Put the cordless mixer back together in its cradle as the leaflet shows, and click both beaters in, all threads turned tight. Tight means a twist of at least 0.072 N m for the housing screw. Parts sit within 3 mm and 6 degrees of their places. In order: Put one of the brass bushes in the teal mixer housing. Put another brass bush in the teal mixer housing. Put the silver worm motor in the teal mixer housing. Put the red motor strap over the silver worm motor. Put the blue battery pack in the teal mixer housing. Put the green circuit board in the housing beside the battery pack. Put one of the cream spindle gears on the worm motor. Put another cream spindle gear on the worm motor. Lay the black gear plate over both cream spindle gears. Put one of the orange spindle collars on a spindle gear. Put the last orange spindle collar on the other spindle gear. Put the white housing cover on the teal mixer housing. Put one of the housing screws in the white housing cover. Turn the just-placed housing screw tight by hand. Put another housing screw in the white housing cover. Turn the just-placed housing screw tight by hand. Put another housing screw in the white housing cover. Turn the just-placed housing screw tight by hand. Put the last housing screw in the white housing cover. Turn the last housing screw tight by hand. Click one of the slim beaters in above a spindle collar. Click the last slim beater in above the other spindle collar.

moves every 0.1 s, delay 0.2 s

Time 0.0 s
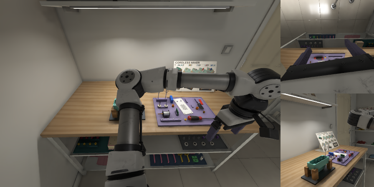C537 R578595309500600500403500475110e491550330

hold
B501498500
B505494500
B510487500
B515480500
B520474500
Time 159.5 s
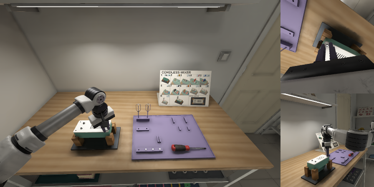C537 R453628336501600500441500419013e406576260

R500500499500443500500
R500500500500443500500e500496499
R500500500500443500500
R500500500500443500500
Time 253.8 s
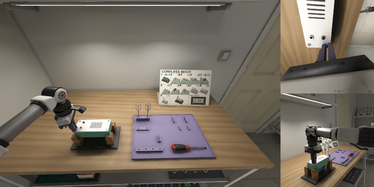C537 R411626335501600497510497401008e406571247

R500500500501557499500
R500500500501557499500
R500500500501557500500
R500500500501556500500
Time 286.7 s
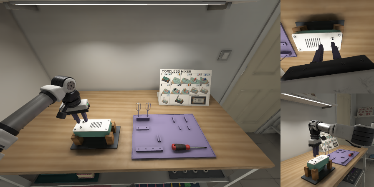C537 R428615344500600500405500469041e408566260

R562493530501463499500
R561494530501462500500
R561494530500462500500
R562495530500463499500
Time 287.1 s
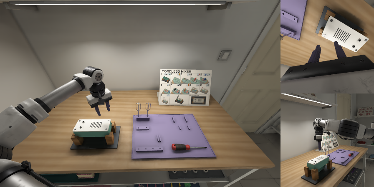C537 R454612357500600500434500425045e415559280

R562496529500466499500
R560498529501470499500
R555501526501474500500
R540505520500482500500
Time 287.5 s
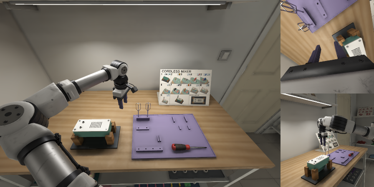C537 R477610368500600499474499403045e425555295

R524509512500490499500
R511507506501496499500
hold
hold
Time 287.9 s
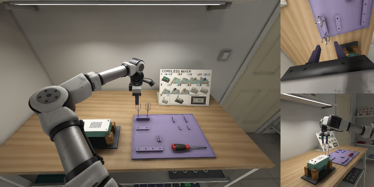C537 R495612377500600499502499400045e437554308

hold
R499512500
R499525501
R499531501
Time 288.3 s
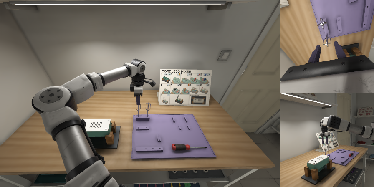C537 R496612377500600500503500400045e437554309

R499530501
R500523500
R500514500
R500506500
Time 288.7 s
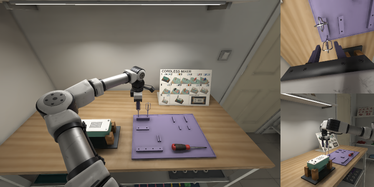C537 R495624378500600500503500400045e436559310

hold
hold
hold
R500500500500500500460
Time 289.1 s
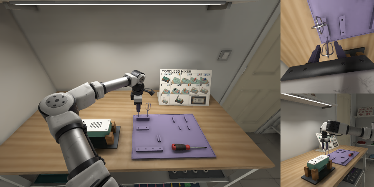C537 R495628378500600500503500400045e436561310

R500500500500500500460
R500500500500500500460
R500500500500500500460
hold
hold
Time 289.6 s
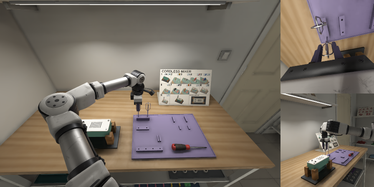C537 R495628377500600499503499400032e436561310

hold
hold
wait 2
R500491501
R500482501
